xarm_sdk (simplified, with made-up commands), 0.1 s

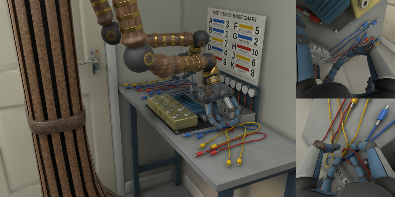R 565 -234 874, 6 -53 -85, 12 85 -52, 52, tips 0 -36 179, 36 0 179, 0 36 179, -36 0 179. L 563 186 952, -9 52 -85, -99 -16 0, 18, tips 0 19 163, 144 0 159, 0 -19 163, -146 0 158. Camera -202 -1204 1485, 35 86 -38, 92 -39 -3
right.set_servo_cartesian([564.9, -233.6, 873.8, -148.7, 6.4, 176.0])
right.set_gripper_position(227)
right.move_thumb(0.0, -36.0, 178.6)
right.move_index(35.6, 0.0, 179.0)
right.move_middle(0.0, 35.6, 178.7)
right.move_ring(-35.6, 0.0, 179.0)
left.set_servo_cartesian([562.7, 185.5, 951.8, 179.7, 32.1, -80.7])
left.set_gripper_position(78)
left.move_thumb(0.0, 18.6, 163.0)
left.move_index(144.2, 0.2, 159.2)
left.move_middle(0.0, -18.8, 163.3)
left.move_ring(-145.8, 0.0, 157.7)

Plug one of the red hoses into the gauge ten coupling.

right.set_servo_cartesian([564.9, -233.8, 872.9, -148.5, 6.4, 176.0])
right.set_gripper_position(247)
right.move_thumb(0.0, -36.2, 178.4)
right.move_index(35.9, 0.0, 179.1)
right.move_middle(0.0, 40.0, 179.9)
right.move_ring(-35.9, 0.0, 179.1)
left.set_servo_cartesian([555.0, 188.2, 941.0, 179.8, 32.1, -80.7])
left.set_gripper_position(77)
left.move_thumb(0.0, 18.8, 163.1)
left.move_index(146.7, 0.2, 156.8)
left.move_middle(0.0, -18.7, 163.3)
left.move_ring(-145.7, 0.0, 157.8)
